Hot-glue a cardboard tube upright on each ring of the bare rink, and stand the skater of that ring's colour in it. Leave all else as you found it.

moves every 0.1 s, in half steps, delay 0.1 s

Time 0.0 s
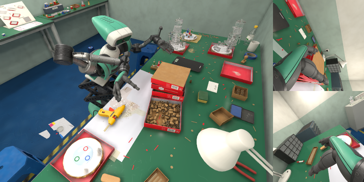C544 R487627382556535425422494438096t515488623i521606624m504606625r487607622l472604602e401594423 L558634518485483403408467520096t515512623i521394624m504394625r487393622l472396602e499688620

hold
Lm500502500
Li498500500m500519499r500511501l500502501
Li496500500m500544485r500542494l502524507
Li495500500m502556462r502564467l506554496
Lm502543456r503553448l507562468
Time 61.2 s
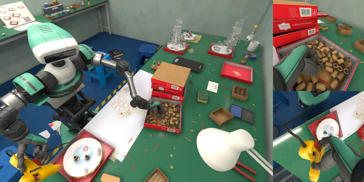C544 R394646302504567426525571566061t515510624i523589625m506583625r490543556l478542550e317633329 L540695395550576459436501423002t515466624i516441625m507457571r490460563l479461557e473652475

Lt502485495m500500497l500500498
Lm500500497r500500497l500500498
hold
Lm500500497r500499497l500499498
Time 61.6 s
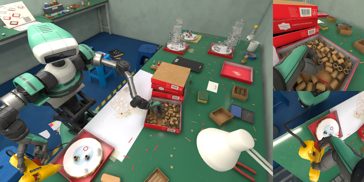C544 R394646302504567426525571566061t515510624i523589625m506583625r490543556l478542550e317633329 L540695395550576459436501423002t515466624i516440625m507456567r490460559l479460554e473652475

hold
Lm500500497r500499498l500499498
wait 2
R503502510 L500474502t503486496m500499498r500499499l500499499e504484502
R510506521 L498448500e507472505
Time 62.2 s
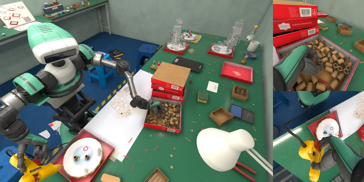C544 R394646303504567426525571566061t515510624i523589625m506583625r490543556l478542550e317633329 L540693395550576459436501423002t515466624i516440625m507456564r490459557l478459551e473651475

R516510532 L490426497500504500500e509466509
R521514540 L477424493500508500500r499499499
R525518545 L452438483500518500500
R528518551 L424462472500526500500
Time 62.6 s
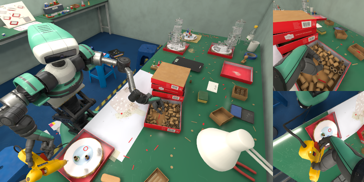C544 R399649310504567426525571566061t515510624i523589625m506583625r490543556l478542550e320634327 L534679392547576456432501427003t516466624i516440625m507455562r490458556l478458551e475646478

R528520553 L410484468500532500500
R528520553 L405494465500534502500e502498520
R528520553 L405500465500534502500e502498516
R526518551502498498500 L403500465500534500500e501500510
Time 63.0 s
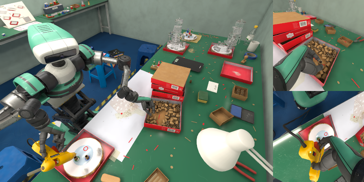C544 R405654321504567426525571565061t515510624i523589625m506583625r490543556l478542550e326636325 L515677385536576446417500445003t516466624i516440625m507455562r490457556l478458551e475645482

R524518548 L404502467500534500500e501504506
R523516542 L405498465500534500500e500504502
R518512534 L405498463500536500500e500504496
R513508527 L405500463500536502500e499502492
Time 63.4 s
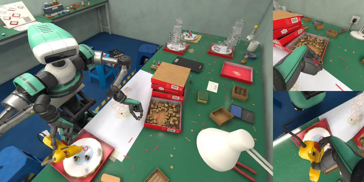C544 R410658329505567426525571566061t515510624i523589625m506583625r490543556l478542550e332638324 L494677378522576439406501467003t516466624i516440625m507455562r490457556l478458551e475646482

R506504515 L405500465500534502500e497502488
L405498465500534500500e496502484
L403498463500534500500e496502480
R500498500 L405500463500534500500e497504476
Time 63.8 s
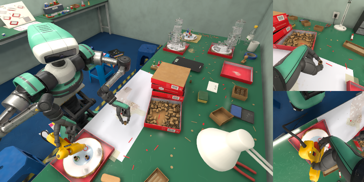C544 R410658331505567426525570566061t515510624i523589625m506583625r490543556l478542550e333638324 L474677370506577436400500491003t516466624i516440625m507455562r490457556l478458551e474647478

Rt502514499i500487500 L405500463500534500500e495504474
L405502465500534500500e495504472
L405498463498536502500e492500469
L405498463500536502500e492502467
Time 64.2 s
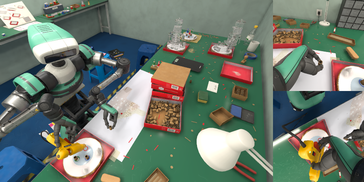C544 R411658331505567426525570566060t516510624i525589625m506581624r490543556l478542550e334638324 L454677362490577436401500515003t516466624i516440625m507455562r490457556l478458551e473647472

L407498462500534500500e488502463
L413498466500532500500e488502463
L433506476498524500500e489504473
L456510485500516500500
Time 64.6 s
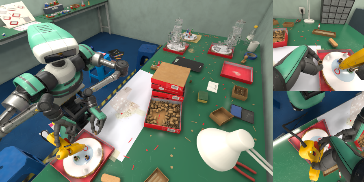C544 R411658331505567426525570566059t516511624i525590625m506579624r490543556l478542550e334638324 L436678356477577440407500536003t516466624i516440625m507455562r490457556l478458551e471648465

L479506492
hold
L500500500
hold
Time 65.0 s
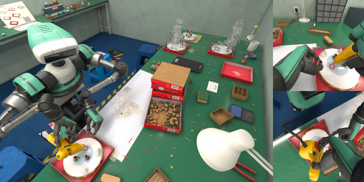C544 R411658331505567426525570566059t516511624i525590625m506579624r490543556l478542550e333638324 L433679355475577441408500539003t516466624i516440625m507455562r490457556l478458551e470648463

hold
R491506495
R485514490
R487512491
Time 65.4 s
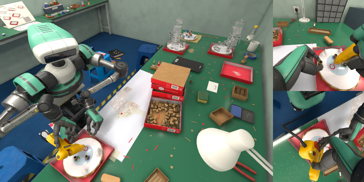C544 R409660330505567426525570566059t516511624i525590625m506579624r490543556l478542550e331638324 L433679355475577441408500539003t516466624i516440625m507455562r490457556l478458551e470648463

hold
hold
hold
hold
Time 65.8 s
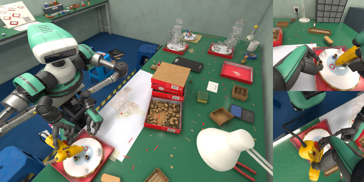C544 R409661330505567426525570566059t516511624i525590625m506579624r490543556l478542550e330638325 L433679355475577441408500539003t516466624i516440625m507455562r490457556l478458551e470648463

Rt503524496i497480499m500495499r500499501l500500501
Rt504539490i497472497m500488497
Rt505543487i497469496m500486497
Rt504543487i497465495m500488497r499501500
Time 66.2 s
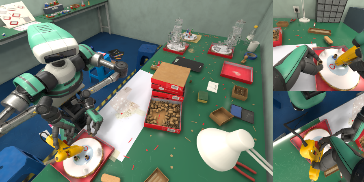C544 R409661330505567426525570566050t516516624i524592625m506569622r490542557l478541551e330638325 L433679355475577441408500539003t516466624i516440625m507455562r490457556l478458551e470648463

Rt505541486i497460493m500492498r499501499
hold
Rr500500499
hold
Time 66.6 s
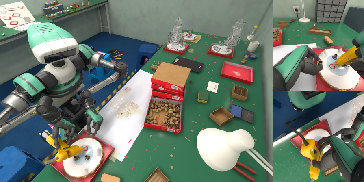C544 R409661330505567426525570566048t516516624i525591625m507568622r489543556l478542551e330638325 L433679355475577441408500539003t516466624i516440625m507455562r490457556l478458551e470648463

hold
hold
hold
hold
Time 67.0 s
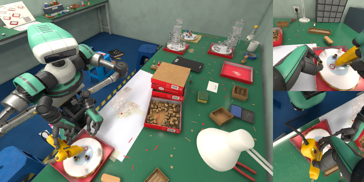C544 R409661330505567426525570566047t516517624i526590625m507569622r490543556l478542551e330638325 L433679355475577441408500539003t516466624i516440625m507455562r490457556l478458551e470648463

hold
hold
hold
hold
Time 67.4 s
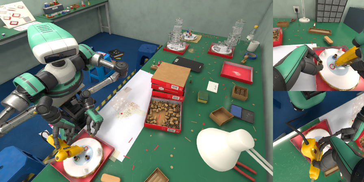C544 R409661330505567426525570566047t516517624i526589625m506569622r490543556l478542551e330638325 L433679355475577441408500539003t516466624i516440625m507455562r490457556l478458551e470648463

Rt504537488i496469496l500500499
R500494500t504529493i496474498m499497499 L498498498
R498482496t503523495i496476499m500499500 L490498485
R495468491t502519496i497478499m500501500 L480498468t501487496r500499500
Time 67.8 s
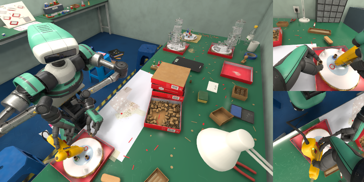C544 R409659329505567426525570566047t517518624i524590625m506569623r490543556l478542550e330637325 L433679353475577441408500539003t516466624i516440625m507455562r490457556l478458551e469648462

R492456483t501516497i498479499m500502500 L471500457502500502500
R489450475t501515498i498479499m500503501 L468500453e474496449
R486448465t501514498i498480499 L471508455e474496453
R485446459t501513498i498481499m500504501 L476516463502500500500
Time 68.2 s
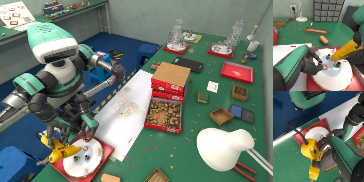C544 R407650324506568427526570567052t516515624i524591625m506572623r490543556l478541550e330636324 L427679344474577442408499539003t515466624i516440625m507455562r490457556l478458551e464648452

R486454463t501513498 L485528476
R489464473 L493532489
R494480487t501513498i499482499 L498522498
R498492496i499483500
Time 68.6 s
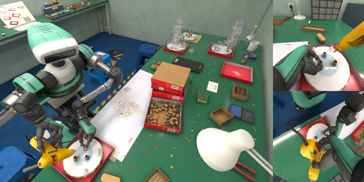C544 R404643318505568427526570567055t516513624i523590625m506575624r490543556l478541550e330635324 L425685341474578443408498539003t515466624i516440625m507455562r490457556l478458551e462651449

L500500502
Rm500501501
hold
Rt501513499
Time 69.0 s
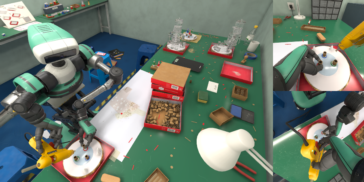C544 R404643318505568426525570566055t516513624i524591625m506576625r490543556l478541550e330635325 L425685341474578443408498539003t515466624i516440625m507455562r490457556l478458551e462651449

hold
hold
L500502498
L504508496498500498500
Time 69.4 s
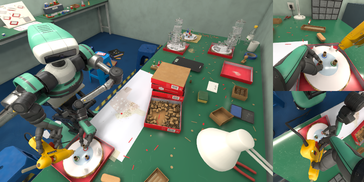C544 R404643318505568426525570566056t516512624i524590625m506576625r490543556l478541550e330635325 L425685341474578443408498539003t515466624i516440625m507455562r490457556l478458551e462651449

L504512496
L502512500
L500510502
hold
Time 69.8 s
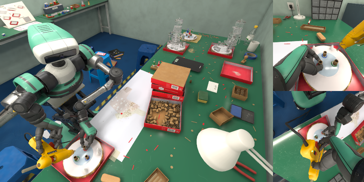C544 R404643318505568426525570566056t516512624i524590625m506576625r490543556l478541550e330635325 L425688340475577442408499539003t515466624i516440625m507455562r490457556l478458551e461652449

L500502500
L498502500
L498502500
hold
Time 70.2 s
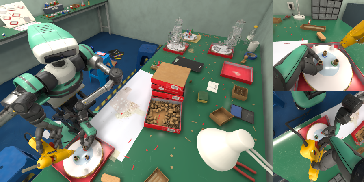C544 R404643318505568426525570566056t516512624i524590625m506576625r490543556l478541550e330635325 L425689340475577442408500539003t515466624i516440625m507455562r490457556l478458551e461653449

L500502500
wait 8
L500500500t501491497i501509497
Lt500497499i500503499
Lt500501500i500499500
L498502502t500501500i500499500
Rt500514499 Lt500502500i500498500
L500500500t500502500i500498500
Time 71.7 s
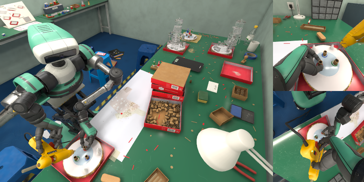C544 R404643318505568426525570566056t516512624i524590625m506576625r490543556l478541550e330635325 L425689340475577442408499539006t515468624i516439626m507455562r490457556l478458551e461653449

L500498500t500507500i499494500m500500502r500501502l500501501
Lm500501505r500502503l501502503
Li500495500m500501508r500502507l501502506
Li500498500m499500505r500500505l501501504
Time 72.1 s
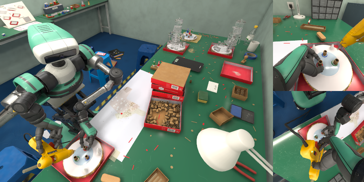C544 R404643318505568426526570566056t515512625i524590625m506576625r490543556l478541550e330635325 L425689340475577442408499539014t515474624i515433625m507456566r490458558l478459553e461653449

Lm499500503r500501503
Lm500500502r500500502l500500502
Lm500500502r500500502
Lm500500502r500500502
Lm500500502r500500502l500500502
Lm500500502
